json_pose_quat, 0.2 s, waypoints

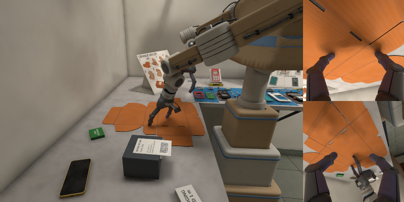R 324 -95 120, 20 37 -91, -77 63 9, 79, tips 0 -48 146, 0 48 146. L 443 70 18, 25 -25 -94, 70 71 -1, 98, tips 0 61 146, 0 -54 146. Base. Camera 414 800 412, 9 -92 -38, -100 -9 -1
{"right": {"position": [0.324, -0.095, 0.120], "rotation": [0.170, -0.408, 0.888, 0.129], "gripper": 0.079, "thumb": [0.000, -0.048, 0.146], "index": [0.000, 0.048, 0.146]}, "left": {"position": [0.443, 0.070, 0.018], "rotation": [0.164, 0.371, 0.911, -0.071], "gripper": 0.098, "thumb": [0.000, 0.061, 0.146], "index": [0.000, -0.054, 0.146]}, "base": [0.000, 0.000, 0.000]}

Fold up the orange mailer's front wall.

{"right": {"position": [0.309, -0.102, 0.121], "rotation": [0.146, -0.341, 0.915, 0.161]}, "left": {"position": [0.438, 0.072, 0.006], "rotation": [0.157, 0.378, 0.910, -0.067], "gripper": 0.097, "thumb": [0.000, 0.057, 0.147], "index": [0.000, -0.056, 0.147]}}
